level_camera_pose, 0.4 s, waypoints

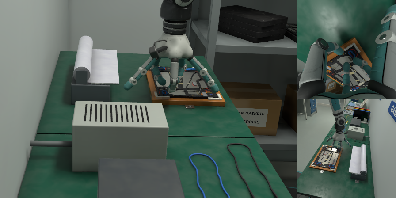R 83 447 1215, 0 100 0, -8 0 100, 35, tips 0 -26 133, 112 -36 130, 15 21 132, -15 20 133, -112 -36 129. Base. Camera 488, 2 37 93, 100 -6 0
R521612554500600500492500600035t500500500i500500500m500500500r500500500l500500500 B500500500

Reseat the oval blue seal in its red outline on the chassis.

R520612553500600500492500600035t500501500i501500500r500499500l499500500
